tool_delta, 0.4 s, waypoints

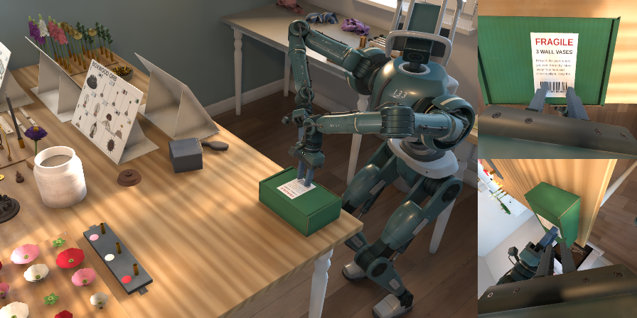R 231 964 1464, -8 47 -88, 48 79 38, 14. L 223 1014 1328, -11 99 -8, -44 3 90, 36. Base. Camera 1109, 0 57 82, 100 0 0

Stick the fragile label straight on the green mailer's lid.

R500500500 L507471449501503500500
